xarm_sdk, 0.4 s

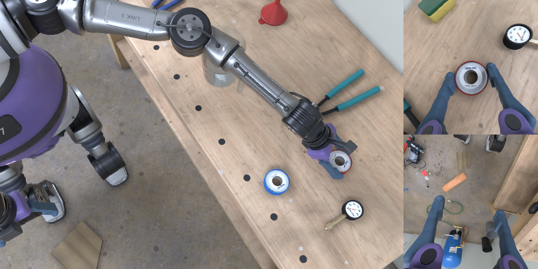R 443 2 183, 0 0 -100, 0 100 0, 100. L 665 709 24, 53 40 -74, 60 -80 0, 63. Camera 743 234 984, -32 20 -93, 53 85 0
right.set_servo_cartesian([442.9, 1.6, 183.4, 179.8, 0.2, 180.0])
right.set_gripper_position(850)
left.set_servo_cartesian([664.8, 709.1, 24.3, -179.7, -42.0, 36.8])
left.set_gripper_position(538)

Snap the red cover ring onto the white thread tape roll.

right.set_servo_cartesian([445.3, 4.0, 182.8, 180.0, 0.0, 180.0])
left.set_servo_cartesian([663.5, 708.8, 27.4, -179.5, -41.1, 36.5])
left.set_gripper_position(456)
